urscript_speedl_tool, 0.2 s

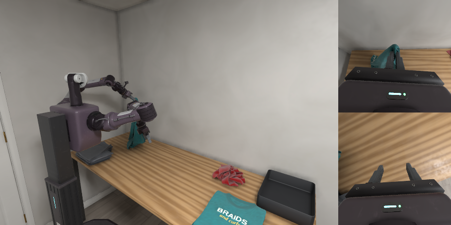R -162 516 1231, 30 94 18, 51 0 -86, 65. L -327 269 1599, 56 62 55, 70 0 -71, 5. Base. Camera 779, 0 24 97, 100 0 0

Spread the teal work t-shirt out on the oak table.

speedl(in_tool([0.000, 0.000, 0.000, 0.00, 0.00, 0.00]), a=5) # right
rq_move(105) # right
speedl(in_tool([0.108, 0.048, -0.081, -0.01, 0.18, -0.02]), a=5) # left
rq_move(239) # left
set_base([0.000, 0.000, 0.00])
